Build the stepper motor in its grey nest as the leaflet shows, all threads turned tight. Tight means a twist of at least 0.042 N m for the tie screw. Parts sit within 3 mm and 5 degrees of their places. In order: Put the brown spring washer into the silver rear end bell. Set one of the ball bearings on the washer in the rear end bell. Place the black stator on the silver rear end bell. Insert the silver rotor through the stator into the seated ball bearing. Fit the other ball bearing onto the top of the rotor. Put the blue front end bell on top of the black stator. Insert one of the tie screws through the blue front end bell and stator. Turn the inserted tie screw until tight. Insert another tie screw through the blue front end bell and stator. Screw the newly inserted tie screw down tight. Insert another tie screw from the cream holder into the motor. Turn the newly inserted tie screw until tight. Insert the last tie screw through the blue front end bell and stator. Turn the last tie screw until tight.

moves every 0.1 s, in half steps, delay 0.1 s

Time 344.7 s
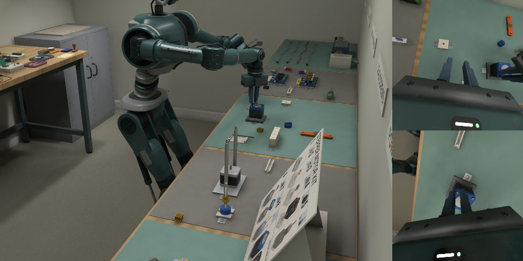C523 R563656703501600500592499540013e515590647 L580639744561574472458500409026e537618831

R500500500500386500500
R500500500500386500500e503494503
R500500500500386500500
R500500500500386500500
R500500500500386500500
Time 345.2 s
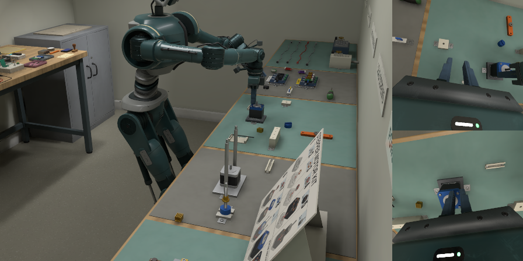C523 R563657703501600500512500599013e515590647 L580639744561574472458501409026e537619831

R500500500500386500500
R500500500500392500500
R500502500500432500500
R500504500500474500500
hold
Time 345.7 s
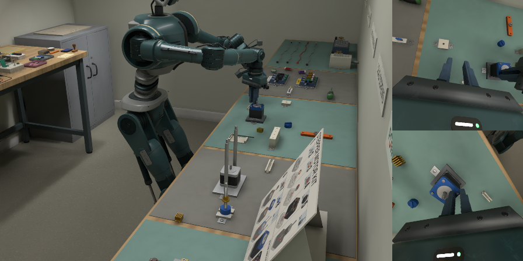C523 R563657703500600500436500577013e515590647 L580639744561574472458500409026e537619831

hold
hold
R500500500500500500487
hold
hold
hold
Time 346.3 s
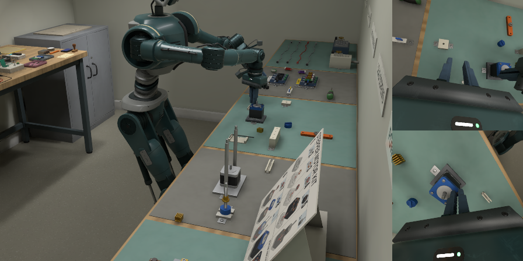C523 R563657703500600500435500576005e515590647 L580639744561574472458500409026e537619831

R500500500500526500500
R500500500500570500500
R500500500500602500500
R500500500500612500500
R500500500500614500500
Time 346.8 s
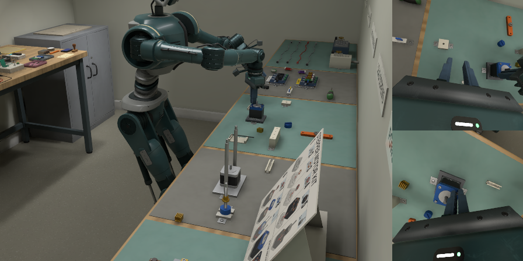C523 R563657703501600500483500599005e515591647 L580639744561574472458500409026e537619831

R500500500500614500500
R500500500500614500500
R500500500500614500500e500492500
R500500500500614500500
R500500500500614500500
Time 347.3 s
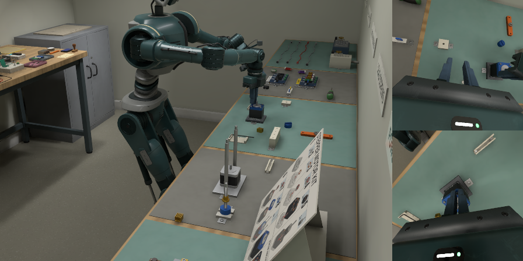C523 R563657703501600500576500565005e515590647 L580639744561574472458500409026e537619831

R500500500500614500500
R500500500500614500500
R500500500500616500500
R500500500500616500500
R500500500500614500500
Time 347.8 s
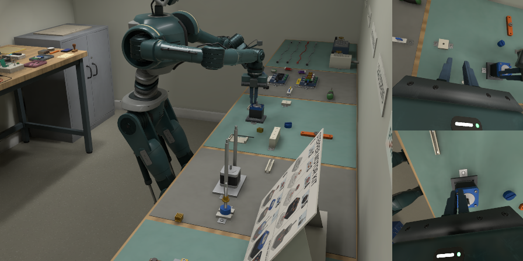C523 R563657703501600500594499467005e515590647 L580639744561574472458500409026e537618831

R500500500500614500500
R500500500500614500500
R500500500500614500500
R500500500500614500500
R500500500500616500500
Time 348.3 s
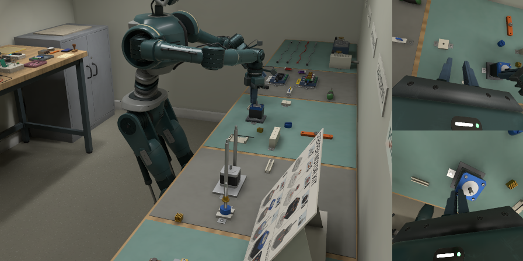C523 R563657703501600500520500402005e515590647 L580639744561574472458501409026e537618831

R500500500500614500500
R500498500500614500500
R500498500500614500500e500492500
R500498500500614500500
R500498500500614500500
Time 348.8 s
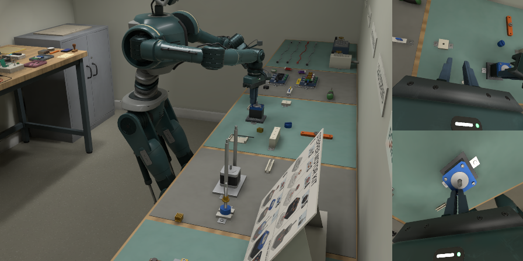C523 R563657703501600500426500433005e515590647 L580639744561574472458500409026e537618831

R500498500500616500500
R500498500500616500500
R500498500500614500500
R500498500500590500500
R500500500500546500500
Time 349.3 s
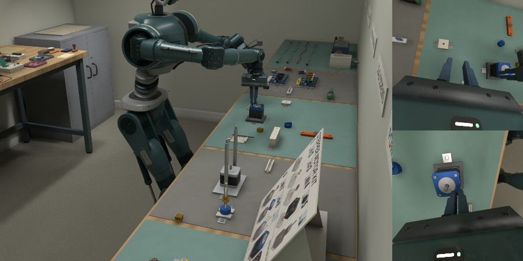C523 R563657703501600500404501529005e515590647 L580639744561574472458500409026e537618831

R500500500500514500510
R500500500500502500508
hold
hold
hold
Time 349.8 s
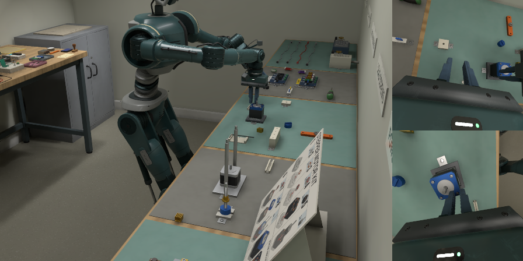C523 R563657703501600500408501540013e515590647 L580639744561574472458501409026e537618831

hold
R500500500500466500500
R500500500500432500500
R500500500500418500500
R500500500500424500500
R500500500500450500500
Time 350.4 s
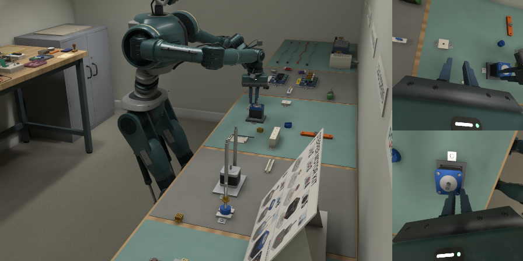C523 R563657703501600500400501496013e515590647 L580639744561574472458501409026e537618831

hold
hold
R500500500500500500487
hold
hold
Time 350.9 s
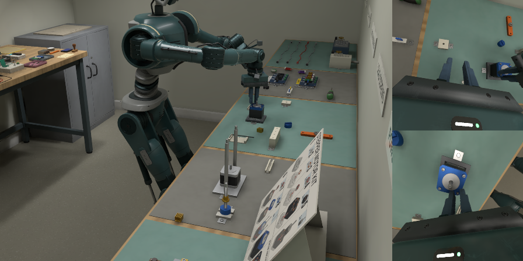C523 R563657703501600500402500480008e515590647 L580639744561574472458501409026e537618831

hold
hold
hold
R500500500500534500500
R500500500500568500500
R499500502500582500500
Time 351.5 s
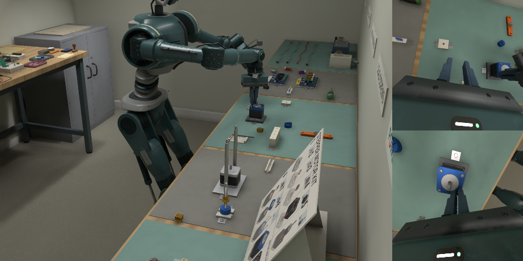C523 R563657703501600500400501497005e515590647 L580639744561574472458501409026e537618831

R500500500500576500500
R500500500500548500500
R498500499500518500510
R498500499500502500508
hold
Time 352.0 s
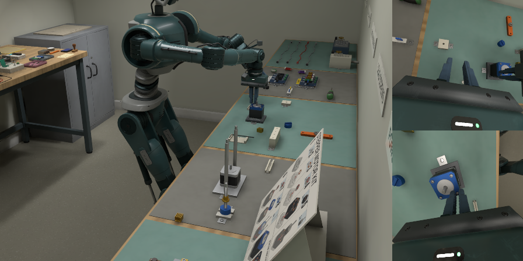C523 R563657703501600500408501539013e515590647 L580639744561574472458500409026e537618831

hold
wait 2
R500494500500500500507
R500486500500500500537
R500470500
R500456500
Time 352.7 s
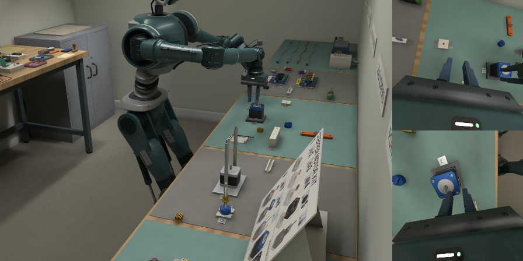C523 R563655703501600500408501539028e515589647 L580639744561574472458500409026e537618831

R492444499
R479440498e491460485
R462440492
R450446489
R446454489e474432474
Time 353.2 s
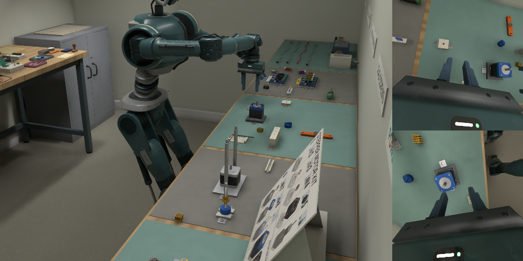C523 R558640702501600500408501539050e513581643 L580639744561574472458500409026e537618831

R447460492e467386490
R457468492e467390501
R468478493e473428501
R483488495e487468501
Re495488502
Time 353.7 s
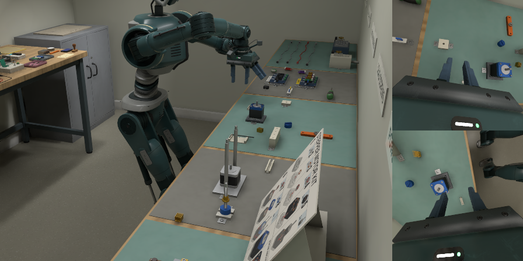C523 R546632700501600500408501540050e505560640 L580639744561574472458500409026e537618831

hold
hold
hold
hold
hold
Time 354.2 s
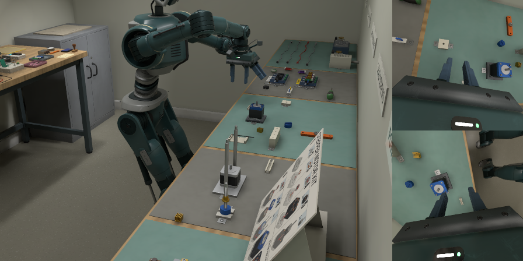C523 R546632700500600500408500540050e505558640 L580639744561574472458501409026e537619831

hold
hold
hold
hold
hold
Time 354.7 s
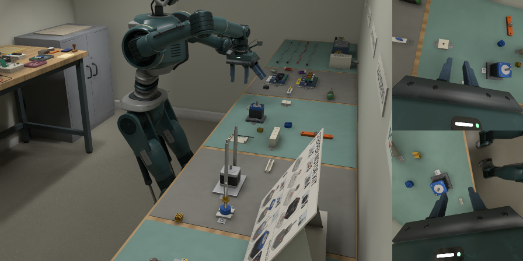C523 R546632700500600500408500540050e505558640 L580639744561574472458500409026e537619831

done
